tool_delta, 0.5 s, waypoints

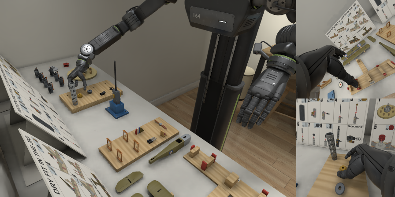R -307 521 859, 33 77 -55, -86 0 -51, 29, tips 13 11 104, 12 68 105, 6 37 62, -8 34 55, -18 32 50. L 272 307 426, 0 100 0, 73 0 68, 81, tips 13 10 103, 18 -89 104, 3 -90 105, -11 -90 102, -24 -88 86. Base. Camera 1384, 2 54 84, 100 -4 0

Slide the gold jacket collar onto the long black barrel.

R488500514500500500489t500508500i500492500m500500500r500500500l500500500 L500500500
